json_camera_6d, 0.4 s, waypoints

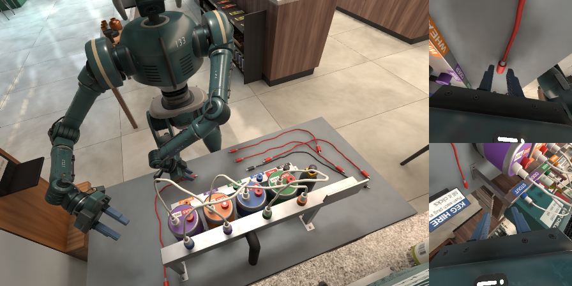R -283 256 641, 84 54 3, 54 -83 -14, 46. L -111 150 989, 56 42 72, -28 -72 63, 28. Base. Camera 868, -10 -64 -76
{"right": {"position": [-0.283, 0.256, 0.641], "rotation": [0.046, -0.136, 0.990, 0.536, -0.833, -0.139], "gripper": 0.046}, "left": {"position": [-0.111, 0.150, 0.989], "rotation": [-0.784, 0.550, 0.289, -0.275, -0.725, 0.632], "gripper": 0.028}, "base": [0.000, 0.000, 0.000]}

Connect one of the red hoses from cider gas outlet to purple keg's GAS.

{"right": {"position": [-0.283, 0.256, 0.641], "rotation": [0.046, -0.136, 0.990, 0.536, -0.833, -0.140], "gripper": 0.046}, "left": {"position": [-0.109, 0.158, 0.999], "rotation": [-0.784, 0.550, 0.288, -0.275, -0.724, 0.632], "gripper": 0.028}, "base": [0.000, 0.000, 0.000]}
